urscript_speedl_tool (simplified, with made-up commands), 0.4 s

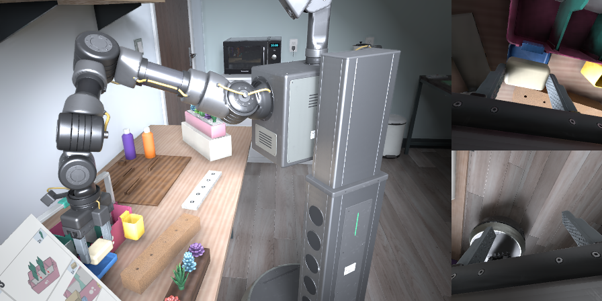R 434 569 1584, 0 100 0, 90 0 44, 110. L -322 502 607, 0 100 0, 32 0 95, 66. Camera 604, -2 40 92, 100 4 0

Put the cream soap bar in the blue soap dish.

right: speedl(in_tool([0.000, 0.000, 0.000, 0.00, 0.00, 0.00]), a=5)
right: rq_move(0)
left: speedl(in_tool([0.020, 0.000, 0.045, 0.00, 0.00, -0.02]), a=5)
left: rq_move(106)
